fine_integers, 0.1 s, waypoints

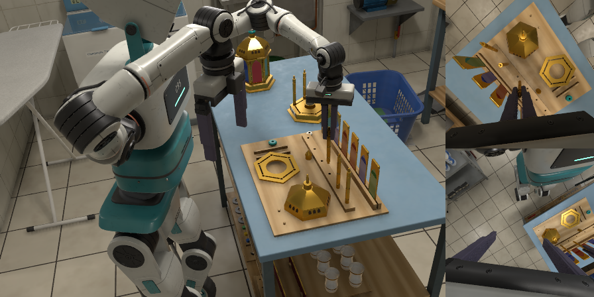R 320 -220 402, 0 0 -100, 32 95 0, 128. L 543 150 162, 1 0 -100, -99 15 -1, 10. Base. Camera 534 -1049 982, -21 79 -58, 98 19 -10
32026,-22012,40212,-5153,-30946,-15,12800,54284,14972,16238,-20396,23824,-92,1047,0,0,0

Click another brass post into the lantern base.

31962,-21983,40240,-5154,-30953,-8,12800,50256,26327,17850,-20392,23825,51,47,-29,3,0
